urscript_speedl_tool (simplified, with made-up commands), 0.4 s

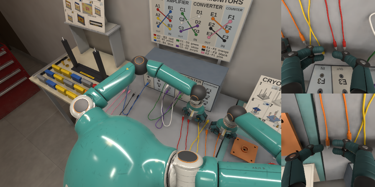R 340 839 438, 0 99 15, -83 -8 54, 19, tips 0 -19 129, 12 17 131, -12 18 130. L 215 805 524, 7 99 10, -83 0 56, 18, tips 0 18 129, 12 -17 130, -12 -17 130. Base. Camera 868, -7 74 67, 100 10 0

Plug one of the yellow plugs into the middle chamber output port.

right: speedl(in_tool([-0.001, 0.000, -0.009, 0.00, 0.00, 0.00]), a=5)
right: rq_move(219)
right: set_thumb([0.000, 0.000, 0.000])
right: set_index([0.000, 0.000, 0.000])
right: set_middle([0.000, 0.000, 0.000])
left: speedl(in_tool([0.000, 0.000, 0.000, 0.00, 0.00, 0.00]), a=5)
left: rq_move(219)
left: set_thumb([0.000, 0.000, 0.000])
left: set_index([0.000, 0.000, 0.000])
left: set_middle([0.000, 0.000, 0.000])
set_base([0.000, 0.000, 0.000])
